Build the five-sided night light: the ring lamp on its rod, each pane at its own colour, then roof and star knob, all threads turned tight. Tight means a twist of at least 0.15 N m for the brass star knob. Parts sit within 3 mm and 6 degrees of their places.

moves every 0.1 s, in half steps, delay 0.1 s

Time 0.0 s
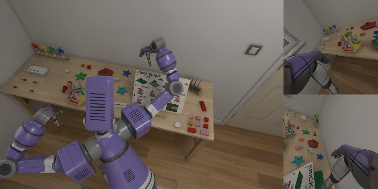C554 R511707471500600500441500581096t515488623i521606624m504606625r487607622e555704402 L366739366500600500559500419096t515512623i521394624m504394625r487393622e340725292

hold
R500496500 L500496500
R502486499e502486496 L500486500e501498507
R502474499e503470495 L502474499e502490509
R502462499e504456492 L502462499e503478508
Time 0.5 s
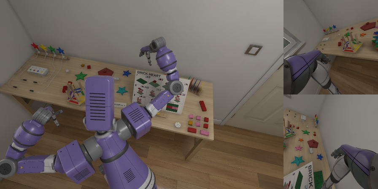C554 R511705471500600500441500581096t515488623i521606624m504606625r487607622e555703402 L366737366500600500559500419096t515512623i521394624m504394625r487393622e340725292

R500452500e503446490 L500452500501500502500e505470509
R500444500e500438490 L500446500e504466512
R500442500501500502500e500436490 L500444500e504462512
R500448500e500442490 L500448500e505460509
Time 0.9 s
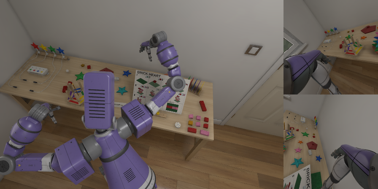C554 R511693471500600500441499581096t515488623i521606624m504606625r487607622e555688400 L366725366499600501559501419096t515512623i521394624m504394625r487393622e342717295

R500456500e499450493 L500456500e504464505
R500462500e501456494 L500462500e504468502
R500462500e501456494 L500460500e504466502
R500460500e501454494 L500460500e504466502
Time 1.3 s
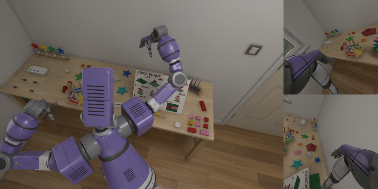C554 R511685471499600501441499581096t515488623i521606624m504606625r487607622e555680399 L366717366499600501559501419096t515512623i521394624m504394625r487393622e342712296

R500460500e499454496 L500458500e504466502
R500458500e499454496 L500458500e504464502
R500458500e499454496 L500460500e504464502
R500460500e499456496 L500460500e504466502
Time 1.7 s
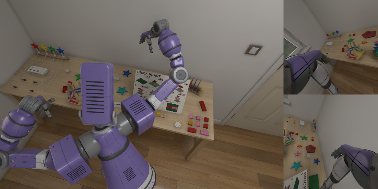C554 R511676471499600501441499581096t515488623i521606624m504606625r487607622e555670398 L366708366499600501559501419096t515512623i521394624m504394625r487393622e343704296

R500462500e502456496 L500462500e504468502
R500460500e502454496 L500460500e506466501
R500458500e501450494 L498458501e507462499
R498464501e502452496 L498464501e506464498
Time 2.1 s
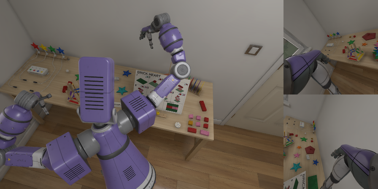C554 R511666471499600501441499581096t515488623i521606624m504606625r487607622e555657397 L366698366499600501559501419096t515512623i521394624m504394625r487393622e344695297

R498476501e505460496 L500476500e508472494
R498488501499500498500e502476499 L501488502499500498500e506488498
R500500503 L501500502e502502503
R500502503
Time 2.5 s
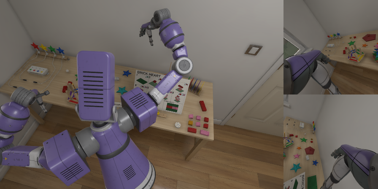C554 R511664471500600500441500581096t515488623i521606624m504606625r487607622e556652396 L366696366500600500559500419096t515512623i521394624m504394625r487393622e345692296

hold
hold
hold
hold
Ri501500500r500492501
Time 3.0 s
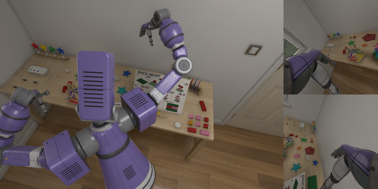C554 R511663471500600500441500581096t515488623i521606624m504606625r487607622e555652396 L366696366500600500559500419096t515512623i521394624m504394625r487393622e345692296

Ri502500500m501500500r500462496
Rm502500500r502437471
Ri502500500m502500500r502446450
Rr503472454
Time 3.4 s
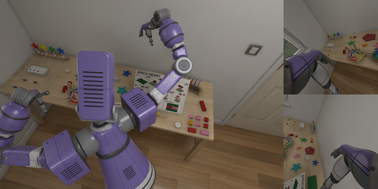C554 R511663471500600500441500581096t515488623i523605624m506606625r489545595e555652396 L366696366500600500559500419096t515512623i521394624m504394625r487393622e345692296

Rr501495472
Rr500500490
Rr500501495
B500499499
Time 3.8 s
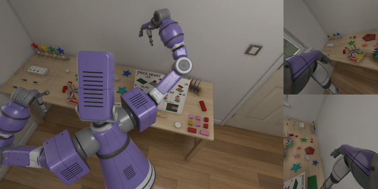C554 R511663471500600500441500581096t515488623i524605624m506606625r490540568e555652396 L366695366500600500559500419096t515512623i521394624m504394625r487393622e345692296

B500497496
B501495491
B501491486
B502488482
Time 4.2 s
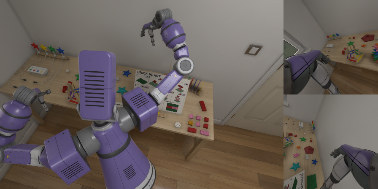C554 R515663471500600500443500582096t515488623i524605624m506606625r490540566e557652396 L368695369500600500557500418096t515512623i521394624m504394625r487393622e346692299

B502485477
B502482472
B502479468
B503477464
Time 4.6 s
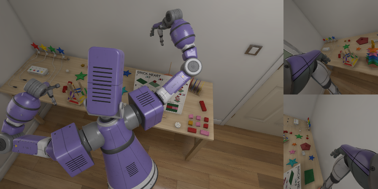C554 R531663473500600500449500586096t515488623i524605624m506606625r490540566e567652394 L377696381500600500551500414096t515512623i521394624m504394625r487393622e350692311

B503474460
B503472457
B503470453
B504468449
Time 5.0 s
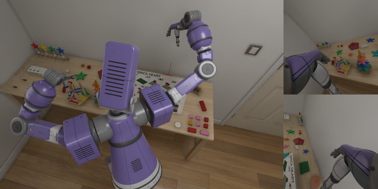C554 R559663472500600500459500591096t515488623i524605624m506606625r490540566e585652390 L395696399500600500541500409096t515512623i521394624m504394625r487393622e360692332

B504466447
B504464445
B503462442
R502500499 B503461440
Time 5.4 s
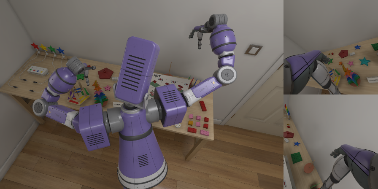C554 R595663465500600500474500597096t515488623i524605624m506606625r490540566e607652381 L422696419500600500526500403096t515512623i521394624m504394625r487393622e375692358

B503461438
B504459436
B504459436
B504459437
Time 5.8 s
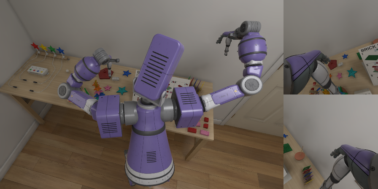C554 R640663448500600500495500600096t515488623i524605624m506606625r490540566e637652361 L461695439500600500505500400096t515512623i521394624m504394625r487393622e406692391

B504459437
B504458436
B504459436
B503460437
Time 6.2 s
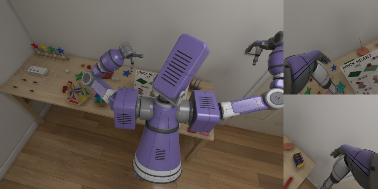C554 R672663429500600500511500599096t515488623i524605624m506606625r490540566e653652346 L494695449500600500489500401096t515512623i521394624m504394625r487393622e428692408

B503461438
B504461440
B504462442
L501500502 B504464445
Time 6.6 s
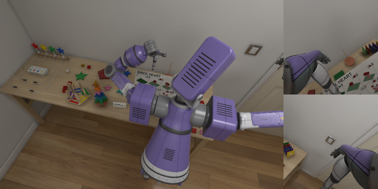C554 R703663402500600500529500596096t515488623i524605624m506606625r490540566e669652323 L531695453500600500472500404096t515512623i521394624m504394625r487393622e460692425

B503467448
B503469451
B503471455
B503473458
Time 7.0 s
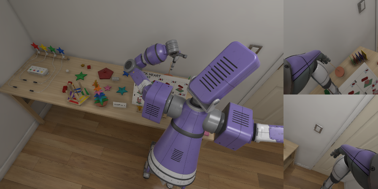C554 R726663375500600500543500590096t515488623i524605624m506606625r490540566e681652302 L564695451500600500457500409096t515512623i521394624m504394625r487393622e490692434

B503475461
B503478466
B502480469
B502483474
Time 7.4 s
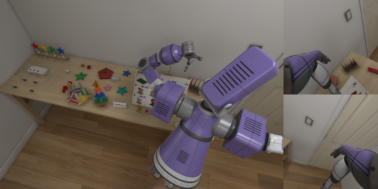C554 R741663351500600500553500585096t515488623i524605624m506606625r490540566e688652281 L589695446500600500447500415096t515512623i521394624m504394625r487393622e516692439

B502486478
B502489483
B501492488
B501495492
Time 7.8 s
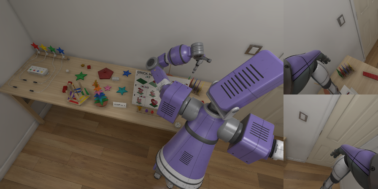C554 R746663341500600500557500582096t515488623i524605624m506606625r490540566e689652275 L599695443500600500443500418096t515512623i521394624m504394625r487393622e526692440

hold
hold
hold
hold
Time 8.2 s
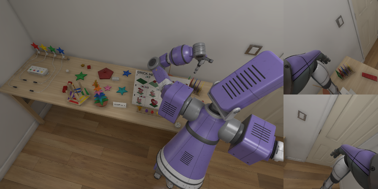C554 R747663339500600500558500581096t515488623i524605624m506606625r490540566e690652272 L601695443500600500442500419096t515512623i521394624m504394625r487393622e528692440

hold
hold
hold
R498502501i500498501
R488512501501496504500t500506501i500491501m500494500
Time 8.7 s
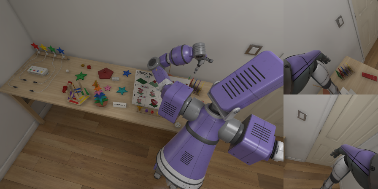C554 R747663339500600500558500581096t515488623i524605624m506606625r490540566e690652273 L601695443500600500442500419096t515512623i521394624m504394625r487393622e528692440

R477528500503494510500t500511501i500486501m500488500
R469560499504490515500t500511501i500488500m500488500
R463588501505488516500t500512500i500490499m500488500
R458602505505488516500t500513500i500496500m500488500
